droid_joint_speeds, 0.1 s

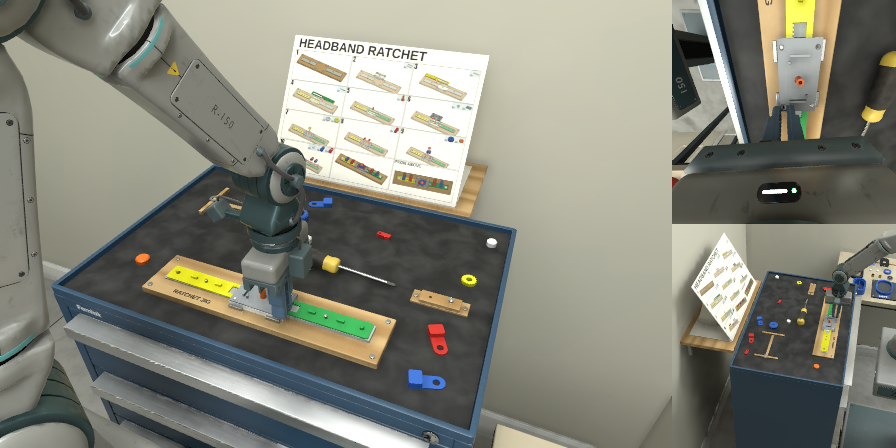R joints 24 8 11 134 -2 38 -107, 388 -78 39, 1 0 -100, 99 10 1, 8. Torso joints 551. Base. Camera -39 -368 538, 74 35 -57, 43 -90 0

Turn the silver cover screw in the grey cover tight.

[-0.24, -0.09, -0.26, 0.11, 0.06, -0.07, 2.11, 1.00, 0.000, 0.000, 0.000, 0.00]
